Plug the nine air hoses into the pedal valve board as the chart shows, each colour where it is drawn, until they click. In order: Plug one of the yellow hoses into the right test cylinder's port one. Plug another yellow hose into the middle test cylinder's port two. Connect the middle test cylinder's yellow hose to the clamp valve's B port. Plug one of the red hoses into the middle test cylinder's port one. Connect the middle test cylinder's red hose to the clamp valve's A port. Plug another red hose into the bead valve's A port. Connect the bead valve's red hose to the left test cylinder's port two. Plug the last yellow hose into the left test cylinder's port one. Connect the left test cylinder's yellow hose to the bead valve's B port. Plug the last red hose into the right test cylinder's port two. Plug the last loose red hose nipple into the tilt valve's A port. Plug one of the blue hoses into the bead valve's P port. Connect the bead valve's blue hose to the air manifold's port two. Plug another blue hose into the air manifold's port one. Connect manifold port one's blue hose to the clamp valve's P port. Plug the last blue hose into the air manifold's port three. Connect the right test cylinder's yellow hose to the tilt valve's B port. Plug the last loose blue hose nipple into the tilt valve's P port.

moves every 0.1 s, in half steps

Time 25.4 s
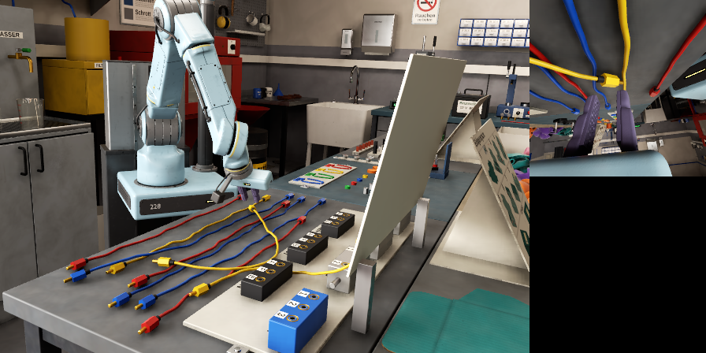C514 R493594540520585549408500538023e448482545

hold
R500500500495486502500
R501498498489470503500
R504496497484456505500
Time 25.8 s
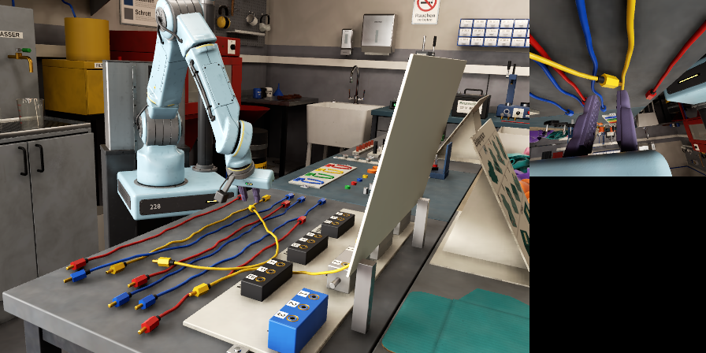C514 R493593540514587547404500528023e450482546

R503496495480448503500
R504498493478446502500e516494513
R504498493479446500500e505496507
R504496493483458498500e500496504
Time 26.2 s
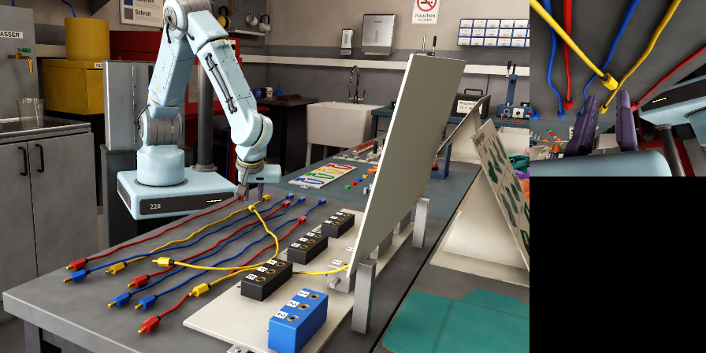C514 R494593539498593537400500494023e454481549

R506494494488470498500e500496504
R504496497494484499500
R503500499
hold
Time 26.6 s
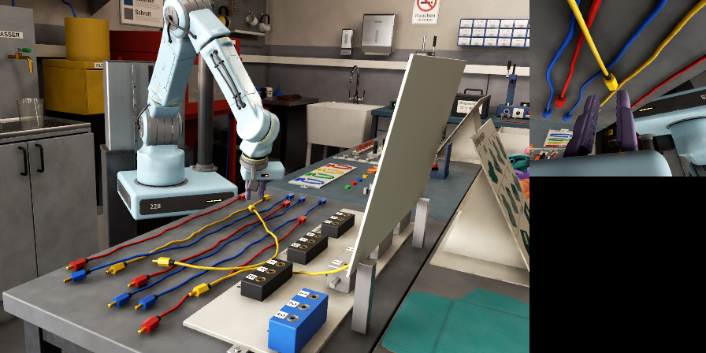C514 R495592538493595529403500474023e454480549

hold
R496526512502502501500
R494550519
R496546516502500501500
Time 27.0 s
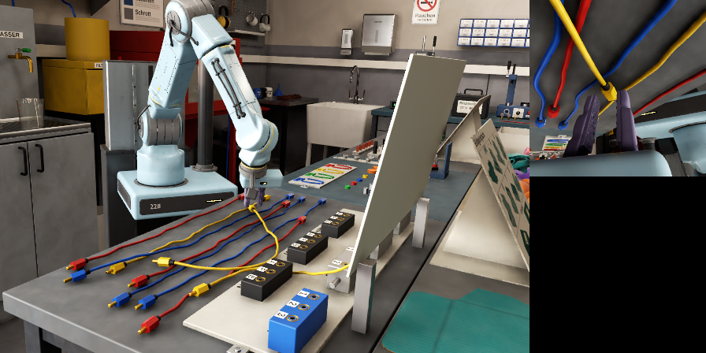C514 R494599541492595530403500475023e455483547

R497528510
R500512504
R504504502
hold
